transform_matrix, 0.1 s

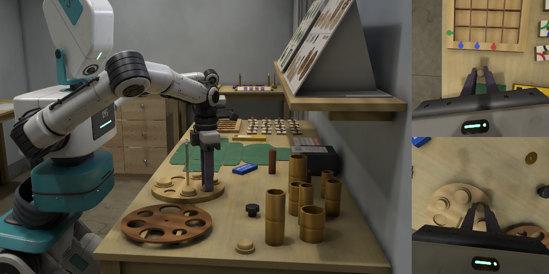R 456 -50 33, 1 0 -100, 34 -94 0, 26. L 397 705 27, -4 26 -96, 99 17 0, 22. Base. Camera 579 -1248 458, -10 97 -23, 99 10 -2
right matrix: 0.942 0.337 0.008 0.456 0.337 -0.942 0.001 -0.050 0.007 0.002 -1.000 0.033; gripper: 0.026
left matrix: -0.166 0.985 -0.041 0.397 0.950 0.171 0.261 0.705 0.264 0.004 -0.965 0.027; gripper: 0.022
base: 0.000 0.000 0.000

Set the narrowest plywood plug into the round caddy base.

right matrix: 0.941 0.338 0.001 0.456 0.338 -0.941 0.000 -0.050 0.001 0.001 -1.000 0.022; gripper: 0.014
left matrix: -0.166 0.985 -0.042 0.398 0.950 0.171 0.260 0.705 0.263 0.003 -0.965 0.027; gripper: 0.011
